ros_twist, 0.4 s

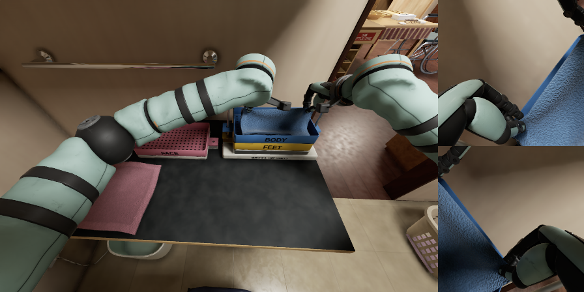R 651 -237 176, 24 0 -97, 96 16 24, 1, tips 13 33 103, 15 48 104, 4 47 106. L 652 -63 176, 24 1 -97, -96 12 -24, 0, tips 14 -29 104, 19 -43 106, 4 -42 104. Base. Head 3 32. Camera 233 3 469, 66 5 -75, 5 -100 -2

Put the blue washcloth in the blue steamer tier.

right_twist: {linear: {x: 0.056, y: -0.001, z: -0.077}, angular: {x: 0.01, y: -0.03, z: -0.01}}
right_gripper: {position: 0.000}
right_thumb: {thumb_x: 0.000, thumb_y: 0.000, thumb_z: 0.000}
right_index: {index_x: 0.000, index_y: 0.000, index_z: 0.000}
right_middle: {middle_x: 0.000, middle_y: 0.000, middle_z: 0.000}
left_twist: {linear: {x: 0.056, y: 0.000, z: -0.078}, angular: {x: -0.01, y: -0.04, z: 0.00}}
left_gripper: {position: 0.000}
left_thumb: {thumb_x: 0.000, thumb_y: 0.000, thumb_z: 0.000}
left_index: {index_x: 0.000, index_y: 0.000, index_z: 0.000}
left_middle: {middle_x: 0.000, middle_y: 0.000, middle_z: 0.000}
cmd_vel: {linear: {x: 0.000, y: 0.000}, angular: {z: 0.000}}
head: {pan: 0.00, tilt: 0.00}
